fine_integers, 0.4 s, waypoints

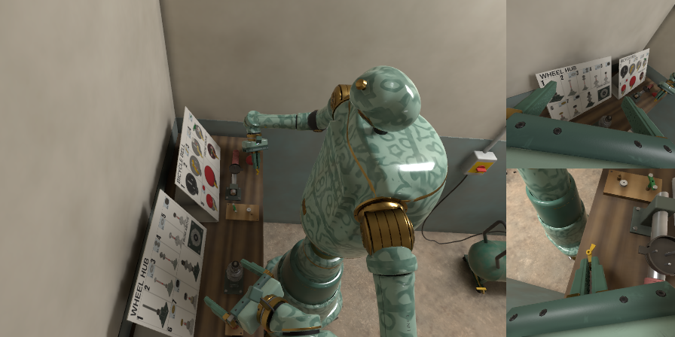R 292 -360 47, -15 60 -79, 90 41 14, 6. L 385 333 433, 68 -58 -44, -65 -76 1, 110. Base. Camera 383 608 1177, -5 -64 -76, -100 -1 8
29153,-35978,4682,-13505,-22166,-6338,566,38500,33316,43346,22501,-8234,13932,11000,0,0,0

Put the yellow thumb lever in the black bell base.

30664,-36658,7646,-5704,-28674,-8205,0,38491,33333,43338,22504,-8233,13934,11000,1,-4,0
